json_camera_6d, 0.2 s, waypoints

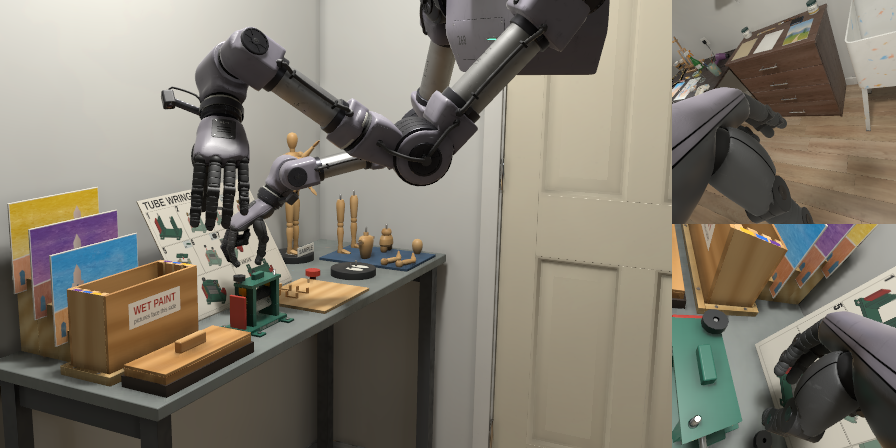R -202 82 1982, 1 98 20, -96 6 -27, 34, tips 15 22 125, 23 71 125, 5 72 125, -11 40 66, -27 38 59. L -190 -18 1246, -12 98 18, -15 -20 97, 96, tips 15 12 123, 26 -105 124, 5 -106 125, -16 -106 122, -40 -102 103. Base. Camera 601, 0 -98 -20
{"right": {"position": [-0.202, 0.082, 1.982], "rotation": [0.281, 0.188, -0.941, -0.960, 0.065, -0.273], "gripper": 0.034, "thumb": [0.015, 0.022, 0.125], "index": [0.023, 0.071, 0.125], "middle": [0.005, 0.072, 0.125], "ring": [-0.011, 0.040, 0.066], "little": [-0.027, 0.038, 0.059]}, "left": {"position": [-0.190, -0.018, 1.246], "rotation": [-0.981, -0.089, -0.173, -0.153, -0.197, 0.968], "gripper": 0.096, "thumb": [0.015, 0.012, 0.123], "index": [0.026, -0.105, 0.124], "middle": [0.005, -0.106, 0.125], "ring": [-0.016, -0.106, 0.122], "little": [-0.040, -0.102, 0.103]}, "base": [0.000, 0.000, 0.000]}

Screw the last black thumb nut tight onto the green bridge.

{"right": {"position": [-0.193, 0.133, 2.045], "rotation": [0.516, 0.171, -0.839, -0.857, 0.097, -0.507], "gripper": 0.034, "thumb": [0.015, 0.022, 0.125], "index": [0.022, 0.071, 0.126], "middle": [0.005, 0.072, 0.125], "ring": [-0.011, 0.040, 0.066], "little": [-0.027, 0.038, 0.060]}, "left": {"position": [-0.190, -0.017, 1.245], "rotation": [-0.981, -0.089, -0.173, -0.153, -0.197, 0.968], "gripper": 0.096, "thumb": [0.015, 0.012, 0.123], "index": [0.026, -0.105, 0.124], "middle": [0.005, -0.106, 0.125], "ring": [-0.016, -0.106, 0.122], "little": [-0.040, -0.102, 0.103]}, "base": [0.000, 0.000, 0.000]}
